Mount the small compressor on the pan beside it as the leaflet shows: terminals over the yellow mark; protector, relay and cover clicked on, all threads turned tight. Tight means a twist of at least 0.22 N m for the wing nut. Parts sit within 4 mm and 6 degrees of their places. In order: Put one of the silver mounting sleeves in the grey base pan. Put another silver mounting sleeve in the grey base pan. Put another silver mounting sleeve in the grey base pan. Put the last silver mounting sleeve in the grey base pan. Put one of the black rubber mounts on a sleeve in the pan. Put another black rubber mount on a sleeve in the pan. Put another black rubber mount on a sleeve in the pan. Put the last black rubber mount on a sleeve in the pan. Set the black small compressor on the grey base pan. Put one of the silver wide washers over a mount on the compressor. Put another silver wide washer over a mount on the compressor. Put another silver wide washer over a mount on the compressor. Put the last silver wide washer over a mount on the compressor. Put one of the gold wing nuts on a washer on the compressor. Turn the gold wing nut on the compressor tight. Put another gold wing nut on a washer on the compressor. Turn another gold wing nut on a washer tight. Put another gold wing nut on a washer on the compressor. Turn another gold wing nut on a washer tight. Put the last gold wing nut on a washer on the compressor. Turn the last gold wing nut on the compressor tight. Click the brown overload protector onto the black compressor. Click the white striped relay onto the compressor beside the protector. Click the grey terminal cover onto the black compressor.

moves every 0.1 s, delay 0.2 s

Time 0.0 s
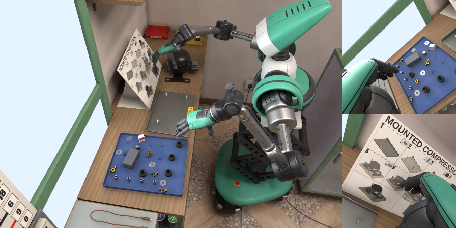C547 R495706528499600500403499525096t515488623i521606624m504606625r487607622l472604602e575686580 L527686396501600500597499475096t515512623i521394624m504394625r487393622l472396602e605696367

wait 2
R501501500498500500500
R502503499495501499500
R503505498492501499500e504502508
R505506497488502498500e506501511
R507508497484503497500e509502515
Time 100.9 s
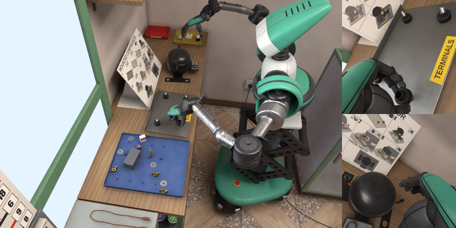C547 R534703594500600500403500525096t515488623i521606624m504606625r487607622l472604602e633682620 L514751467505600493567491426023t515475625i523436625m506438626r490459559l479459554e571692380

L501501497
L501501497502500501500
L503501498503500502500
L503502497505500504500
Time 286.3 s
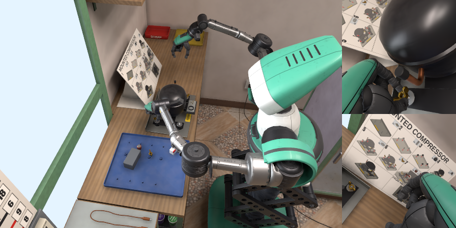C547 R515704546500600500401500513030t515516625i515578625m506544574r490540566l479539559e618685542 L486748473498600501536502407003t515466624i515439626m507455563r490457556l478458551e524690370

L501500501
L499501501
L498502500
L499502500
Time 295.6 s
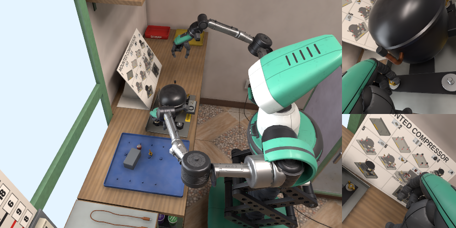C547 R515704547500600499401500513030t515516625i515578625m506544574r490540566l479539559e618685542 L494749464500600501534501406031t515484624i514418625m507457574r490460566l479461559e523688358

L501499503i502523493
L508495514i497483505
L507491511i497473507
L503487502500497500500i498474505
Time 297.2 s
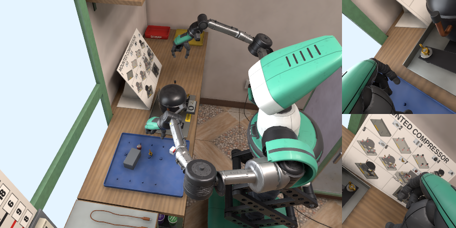C547 R515704546500600500401500513030t515516625i515578625m506544574r490540566l479539559e618685542 L487746443500600501580500439034t515487624i515420625m507457574r490460566l479461559e525680346

L491508474500482500500e502502490
L490506474500483500500e502501492
L492507476499483500500
L494505482499487500500
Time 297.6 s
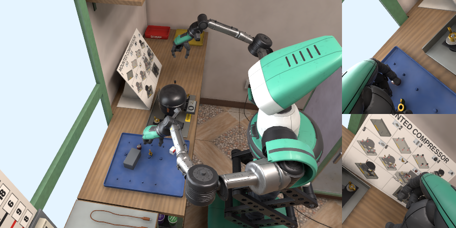C547 R515704546500600500401500513030t515516625i515578625m506544574r490540566l479539559e618686542 L483748432500600501592500461034t515487624i515420625m507457574r490460566l479461559e526680341

L497503491
hold
L500500500500500500500
hold
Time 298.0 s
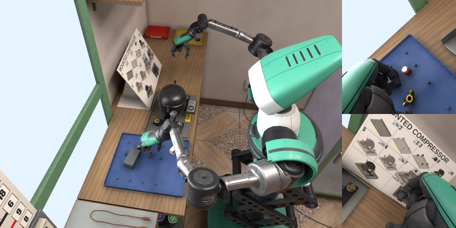C547 R515704546500600500401500513030t515516625i515578625m506544574r490540566l479539559e618685542 L481750426500600500597500475034t515487624i515420625m507457574r490460566l479461559e527681339

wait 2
L500500500t500499500
L499506499t500494500i500505500
L498513498
L498518498
L499518499t500496500i500504500
L500515500i500504500
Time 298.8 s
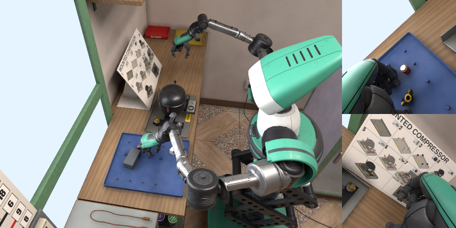C547 R515704546500600500401500513030t515516625i515578625m506544574r490540566l479539559e618685542 L480753426500600500597500475028t515483624i515423625m507457574r490460566l479461559e526682339

L501511500500500500500t500497500
Lt500497500i500504500
Lt500497500i500504500
Lt500496500
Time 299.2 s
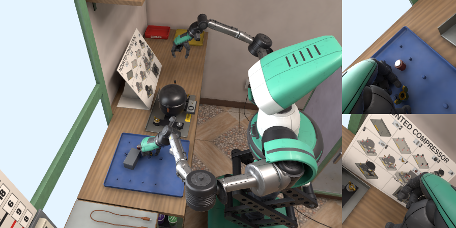C547 R515704546500600500401500513030t515516625i515578625m506544574r490540566l479539559e618685542 L480759426500600500597500475022t515479624i515428625m507457574r490460566l479461559e526685339

L500500500t500496500i500504500
Li500504500
Lt500496500
Lt500496500i500504500
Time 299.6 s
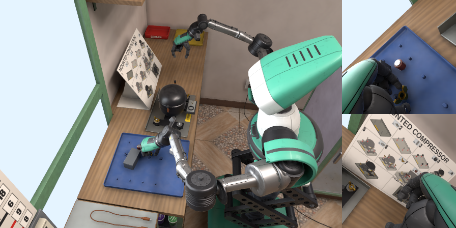C547 R515704546500600500401500513030t515516625i515578625m506544574r490540566l479539559e618685542 L480759426500600500597500475015t515475624i515432625m507457574r490460566l479461559e526686340

Lt500496500i500504500
Lt500496500i500504500
Lt500496500i501504500
Li501504500
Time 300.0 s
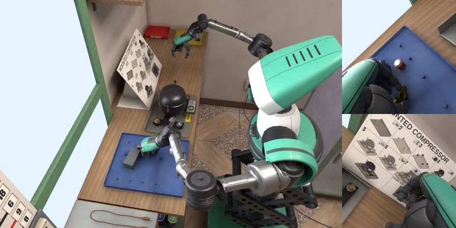C547 R515704546500600500401500513030t515516625i515578625m506544574r490540566l479539559e618685542 L480759426500600500597500475008t515470624i515437625m507457574r490460566l479461559e526686340

Lt500496500i501504500
Lt500499500i500501500
Lt500495498i500505498m500500498r500500498l500500499
Lt501492497i501508497m500500497r500500497l500500497
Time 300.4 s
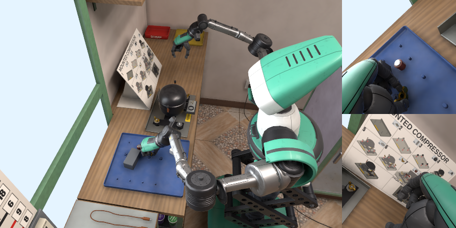C547 R515704546500600500401500513030t515516625i515578625m506544574r490540566l479539559e618685542 L480759426500600500597500475005t515468625i516439626m507457574r490460566l479461559e526686340

Lm500500497l501500497
Lt501491498i501508498m500500497r500500497
Lm500500497r500500497l501499498
Lt501492498m500500497l500500498
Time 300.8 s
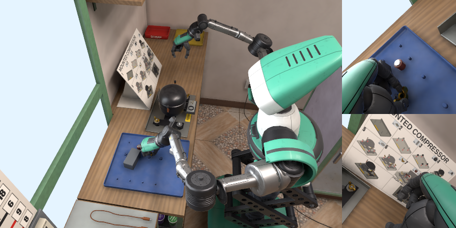C547 R515704546500600500401500513030t515516625i515578625m506544574r490540566l479539559e618685542 L480759426500600500597500475003t515467624i516440625m507457572r490460563l479461557e526686340

L501497501m500500497r500500497l500500498
L506489506500499500500m500500497l500500498e499491505
L513480514m500500497r500499497l500499498
L523477525500498500500
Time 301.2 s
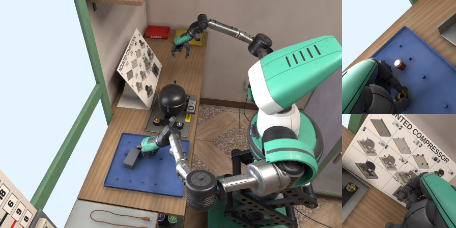C547 R515704546500600500401500513030t515516625i515578625m506544574r490540566l479539559e618685542 L480759426500600500597500475003t515467624i516440625m507457568r490460560l479461554e526686340

L531480532500496500500m500500497r500499498l500499498
L535483537500495500500
L536484538500496499500e497491536
L536485538500496499500m499499499r500499499l500499499e499490539
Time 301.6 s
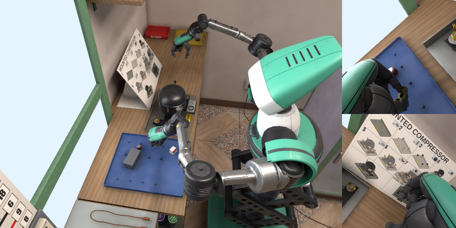C547 R515704546500600500401500513030t515516625i515578625m506544574r490540566l479539559e618686542 L490751436500600500598500479003t515467624i516440625m507456565r490459558l478459552e525682346

L536486538500496500500
L536489538500496500500
L535492537500496500500r499499499
L529499530
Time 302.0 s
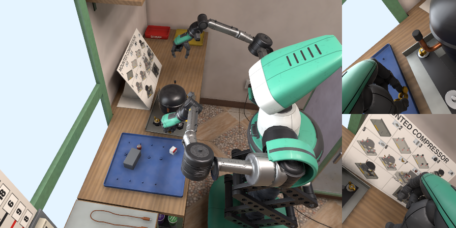C547 R515704546500600500401500513030t515516625i515578625m506544574r490540566l479539559e618685542 L504745451500600500599500485004t515467624i516440625m506456563r490458557l478458551e524679361

L522503522500498500500e505501528
L511504511
hold
hold
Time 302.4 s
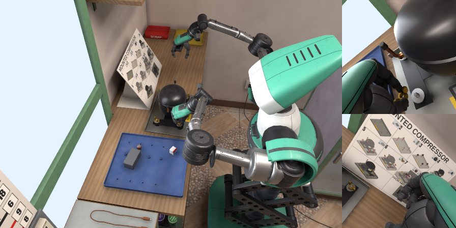C547 R515704546500600500401500513030t515516625i515578625m506544574r490540566l479539559e618685542 L515745463500600500599500489004t515467624i516440625m506456563r489458556l478458551e526679375

hold
L501500501
L501503507501499499500
L501505512e501512510
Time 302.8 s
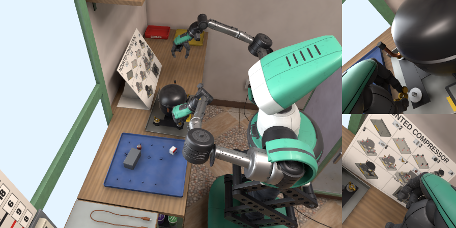C547 R515704546500600500401500513030t515516625i515578625m506544574r490540566l479539559e618685542 L515745463500600500599500489004t515467624i516440625m506456563r489458556l478458551e526679376

L500506510e500516506
L500506504e499514501
L499503500e499511498
L499502498e499510497
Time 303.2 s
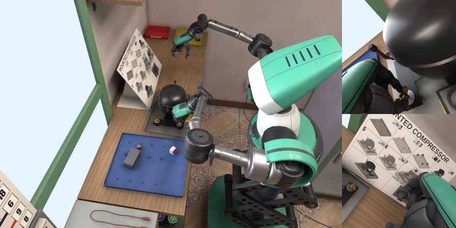C547 R515704546500600500401500513030t515516625i515578625m506544574r490540566l479539559e618686542 L515747466501600501599499490004t515467624i516440625m506456563r489458556l478458551e526683379

L500502498e499510497
L502502499e500510499
L501502501e500510500
L500500502e500509500
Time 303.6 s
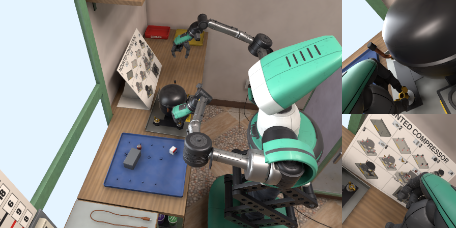C547 R515704546500600500401500513030t515516625i515578625m506544574r490540566l479539559e618685542 L515748466501600501599499490004t515467624i516440625m506456563r489458556l478458551e526687378

L499501500e500510499
L499501498e500509497
L499502498e500507498
L501503500e500504500
